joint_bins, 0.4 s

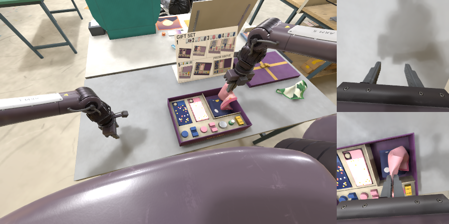R joints 117 68 -131 94 -73 9 -62, 458 -432 177, -1 0 -100, -9 -100 0, 4. L joints 90 40 -123 102 -57 -7 60, 428 192 47, 0 0 -100, -100 0 0, 55. Torso joints 818. Base. Head -14 60. Camera 121 -18 692, 48 -12 -87, -24 -97 0

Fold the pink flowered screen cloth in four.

111 123 136 133 137 122 135 0 128 128 128 128 128 128 128 127 129 128 128 128 128 128
